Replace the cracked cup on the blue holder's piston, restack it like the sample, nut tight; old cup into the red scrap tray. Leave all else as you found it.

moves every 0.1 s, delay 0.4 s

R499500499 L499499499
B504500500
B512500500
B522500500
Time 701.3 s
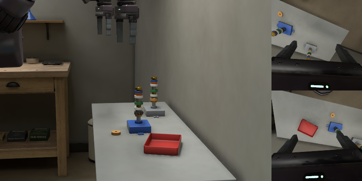C510 R494523609500600500460500592110e457442542 L466520714500600500460500592110e391447703

B527500500
B526500500
B517500500
L494497497
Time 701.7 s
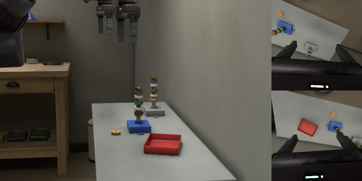C510 R497522610501600500460500592110e461442544 L469519716500600500460500592110e396447705

hold
hold
hold
hold
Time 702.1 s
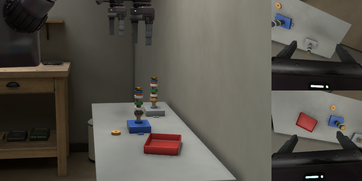C510 R508524615499600500460500592110e468442547 L480521720499600500460500592110e402447709

hold
hold
hold
hold
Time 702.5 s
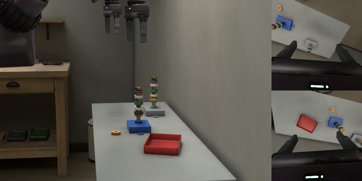C510 R504522613501600500460500592110e468442547 L476520719500600500460500592110e402447708

hold
R499502501500496500500
R501508506500490500500 L501501500
R501514511500480500500
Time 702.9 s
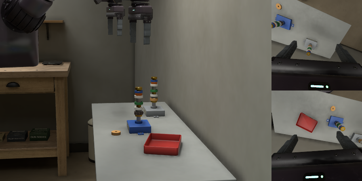C510 R505523614500600500460500592110e468442547 L477520719500600500460500592110e402447708

R500518515500472500500
R499521518501466500500e511509518
R498523520501462500500e513512520
R498525521500461499500e514515522
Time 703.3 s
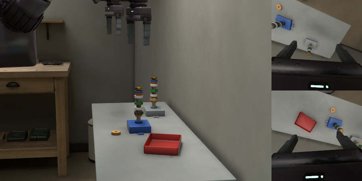C510 R505526616500600500446500584110e469443550 L477520719500600500460500592110e402447708

R498525521500460499500
R499525521500460500500e510515524
R499525521501461500493e509515525
R499525521501462500500e506513526
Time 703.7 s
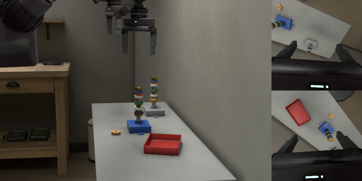C510 R505537625500600500410500543110e474447557 L477520719500600500460500592110e402447708

R499525522500464500468e507516527
R498526523500472500500e507519528
R498525523501481500478
R499518517501490500500
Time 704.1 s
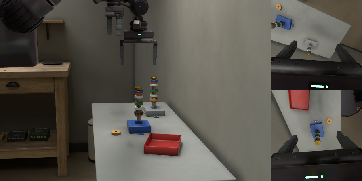C510 R505548635500600500401500484106e477453568 L477520719500600500460500592110e402447708

R499511511
R499505504
hold
hold
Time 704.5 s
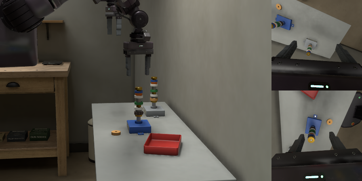C510 R505558645499600500411499455069e479459578 L477521720500600500460500592110e402447708

hold
hold
hold
hold
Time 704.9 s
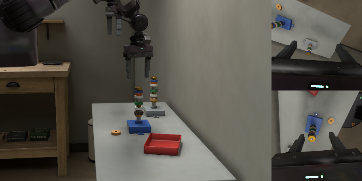C510 R505560646499600500411499455069e479460579 L477520719500600500460500592110e402447708

R499498498
hold
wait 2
R500501500500506499500
R500502502499514499493
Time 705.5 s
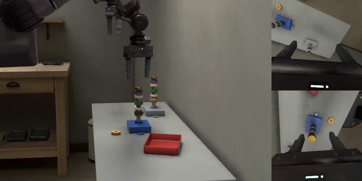C510 R505560647499600500411500455069e479460579 L477520719500600500460500592110e402447708

R499504505499527500500
R500505508500539500487
R500506511500548500500e504519512
R500507512500551500488e503520514
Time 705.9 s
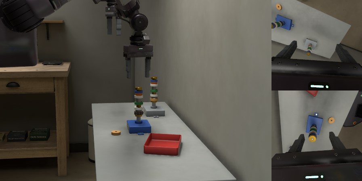C510 R505560647500600500407500464069e479461580 L477520719500600500460500592110e402447708

R500507512500550499500e503522514
R500507510500546499497e502520513
R499508507500537500500e500515511
R499509504501528500500e501514508
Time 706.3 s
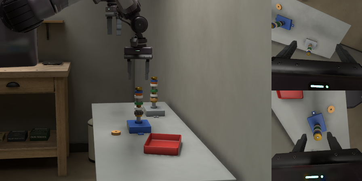C510 R505563652500600500405500530051e481469584 L477520719500600500460500592110e402447708

R499512501501522500500
R500515499500518500500
R500515499500513500500
R499512499500509500500
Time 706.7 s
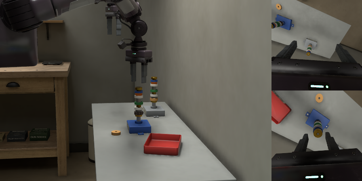C510 R505567656500600500437500577048e482476588 L477520720500600500460500592110e402447708

R498506498500505500500
hold
hold
hold
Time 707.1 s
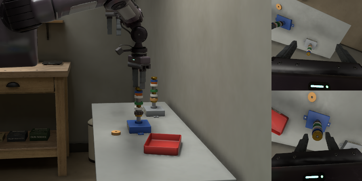C510 R506573657500600500455500589048e483481589 L477520719500600500460500592110e402447708

hold
R500501499
R500502500501500500460
R499501500501500500460
R499500498500500500460
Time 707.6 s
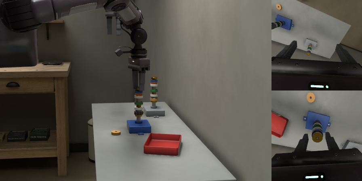C510 R505574657500600500456500590048e483481589 L477520719500600500460500592110e402447708

hold
hold
R499499499500500500463
R499499498
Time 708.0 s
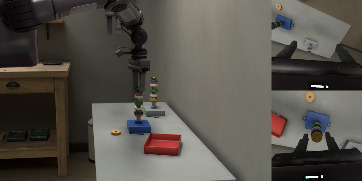C510 R506574657500600500456500590048e483482589 L477520719500600500460500592110e402447708

hold
R499499498500497499500
R499498498500478499500
R499498498500458500500
R499497498500449500500e493486507
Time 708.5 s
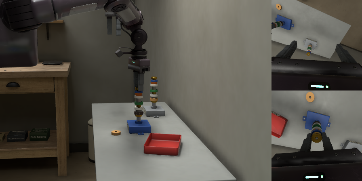C510 R505574657500600500456500590028e483482589 L477520719500600500460500592110e402447708

R499496498500448500500
R499496498500448500500
R499496498500447500500
R499496498500447500500
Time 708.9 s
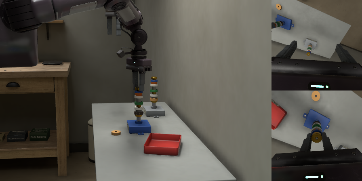C510 R506574657500600500423500564028e482478590 L477520719500600500460500592110e402447708

R499496498500448500500e497498504
R499496498500448500500e500503501
R499496498500448500500e500504502
R499496498500448500500e498500503
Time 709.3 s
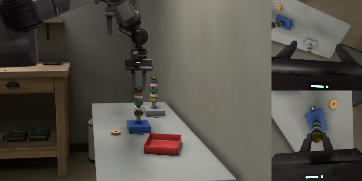C510 R506574657500600500401500490028e479473591 L477520719500600500460500592110e402447708

R499496498500448500500e498500504
R499496498500447500500e499502503
R499496498500447500500e499502503
R499496498500448500500e498500504
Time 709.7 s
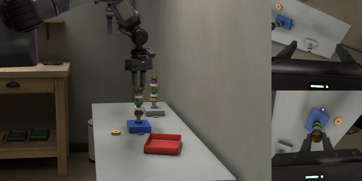C510 R506574657500600500437500422028e480473591 L477520720500600500460500592110e401447708

R499496498500448500500e498501504
R499496498500448500500e498501504
R499496498500447500500e499502504
R499496498500447500500e499502504
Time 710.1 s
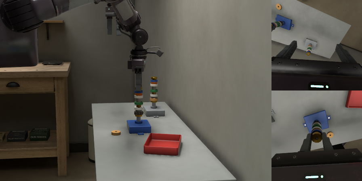C510 R506574657500600500512500401028e480473591 L477520720500600500460500592110e401447708

R499496497500448500500e498500504
R499496497500448500500e498501504
R499496497500447500500e499502503
R499496497500448500500e499502504
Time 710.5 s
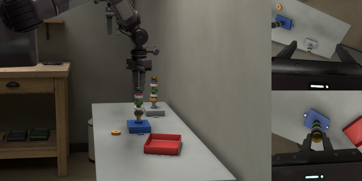C510 R506574657500600500579500439028e479473591 L477520720500600500460500592110e401447708

R499496497500448500500e499502504
R499496497500447500500e498501505
R499496498500448500500e497500506
R499496498500448500500e494495507
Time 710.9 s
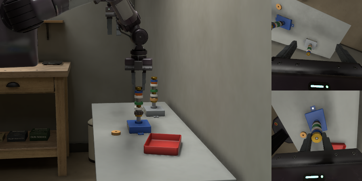C510 R506574657500600500599500514028e479472591 L477520720500600500460500592110e401447708

R499496498500451500500e492492508
R499496497500469500500
hold
hold
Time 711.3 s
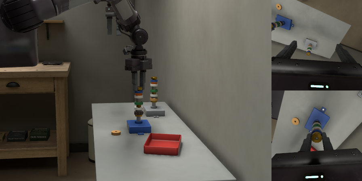C510 R505574657500600500560500580028e478471592 L477520719500600500460500592110e402447708

R499496498500500500500
hold
R499497498500500500510
R499498498500500500508
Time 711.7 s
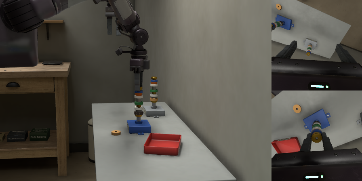C510 R505574657500600500527500596028e477469592 L477521720500600500460500592110e402447708

R499499498
hold
R499499498500504500500
R499499498500523500500
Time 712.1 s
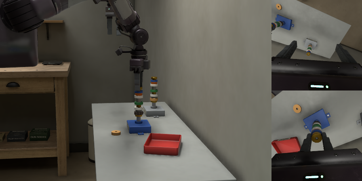C510 R505574657500600500527500596028e477469592 L477520719500600500460500592110e402447708

R499500498500543500500
R499501498500552500500
R499500498500553500500
R499499498500553500500
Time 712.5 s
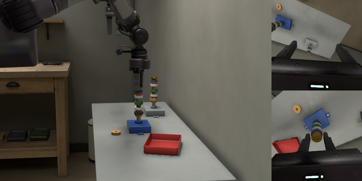C510 R506574657500600500541500591036e478470592 L477520719500600500460500592110e402447708

R499499498500554500500
R499500498500554500500
R498500498500553500500
R499499498500554500500
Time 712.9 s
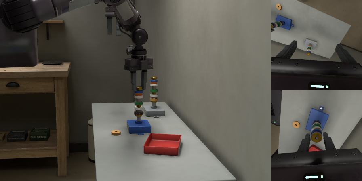C510 R506574657500600500594500535036e481476590 L477520719500600500460500592110e402447708

R499499498500554500500e500506503
R499500499500553500500e497498506
R499499499500554500500
R498499498500554500500e499503504
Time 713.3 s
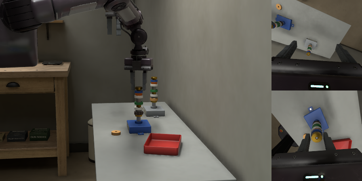C510 R506574657500600500589500455036e484483588 L477520719500600500460500592110e402447708

R499499498500554500500e498499504
R500498499500554500500e498501504
R499499498500554500500e499503503
R499500498500554500500e499501502
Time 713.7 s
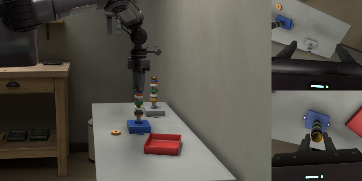C510 R505574657500600500529500404036e484483589 L477520720500600500460500592110e402447708

R499499498500554500500e499502504
R499499498500553500500e499503504
R499500498500553500500e498500505
R499499499500554500500
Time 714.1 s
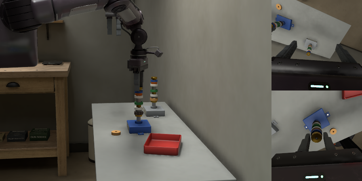C510 R506574657500600500450500413036e484482589 L477520719500600500460500592110e402447708

R499499499500554500500e499504504
R499500497500554500500e498499504
R499499498500554499500e499501502
R499499498500554500500e499503503
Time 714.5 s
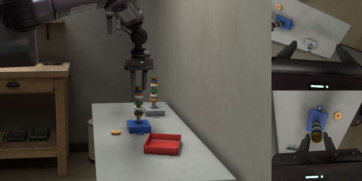C510 R506574657500600500403500477036e484483589 L477520719500600500460500592110e402447708

R499499498500554500500e498501505
R499499499500554500500
R499500499500550500464e501509501
R500500497500534500500
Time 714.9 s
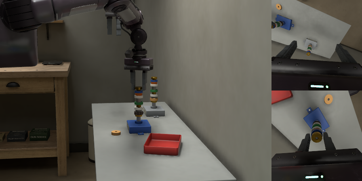C510 R505574657500600500416500555036e484483589 L477520719500600500460500592110e402447708

R499499498500516500500
R499499498500505500500
hold
hold
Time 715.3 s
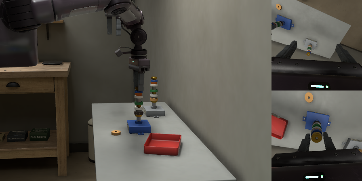C510 R506574657500600500471500596031e484485588 L477520719500600500460500592110e402447708

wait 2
R499499498500496500500
R499499498500477500500
R499498498500457500500
R499497498500448500500e495487504
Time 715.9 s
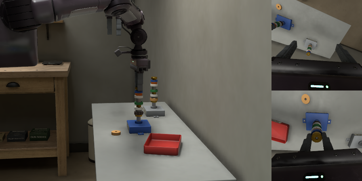C510 R506574657500600500475500597028e484485588 L477520719500600500460500592110e402447708

R499497498500446500500
R499497498500446500500
R499497498500446500500e492485506
R499497498500446500500
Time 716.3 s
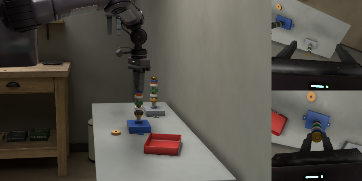C510 R506574657500600500436500577028e483481589 L477520719500600500460500592110e402447708

R499497498500445500500
R499497497500445500500e495494505
R499497497500446500500e498499503
R499496498500446500500e499502504
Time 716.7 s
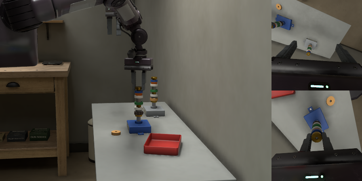C510 R506574657500600500400500506028e481475591 L477520719500600500460500592110e402447708

R499496498500446500500e498500504
R499496498500446500500e498501504
R499496498500446500500e499502504
R499496498500446500500e499502504
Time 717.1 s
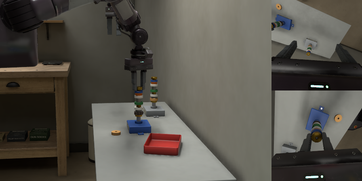C510 R505574657500600500428500431028e480473591 L477520720500600500460500592110e402447708

R499496498500446500500e498501504
R499496498500445500500e499503504
R499497498500445500500e498501505
R499497498500446500500e498500504
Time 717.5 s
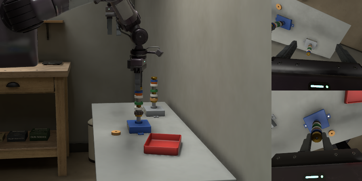C510 R505574657500600500501500400028e480473591 L477520720500600500460500592110e402447708

R499497498500446500500e498500503
R499497498500446500500e499502503
R499497498500446500500e499503504
R499497498500445500500e500503502
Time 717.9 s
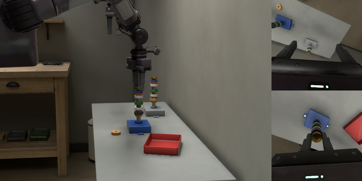C510 R505574657500600500575500433028e479472591 L477520719500600500460500592110e402447708

R499496498500445500500e499502503
R499496498500446500500e498500504
R499496498500446500500e498500504
R499497498500445500500e496497505
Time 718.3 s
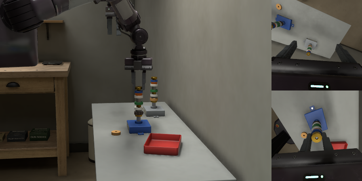C510 R506574657500600500600500509028e479472591 L477520719500600500460500592110e402447708

R499497498500449500500
R499497498500469500500
R499497498500489500500
hold
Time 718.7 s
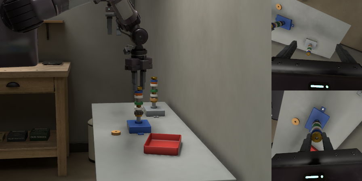C510 R506574657500600500561500579028e479471592 L477520719500600500460500592110e402447708

hold
R499498498500501500510
R499499498500501500507
R499499498500500500500
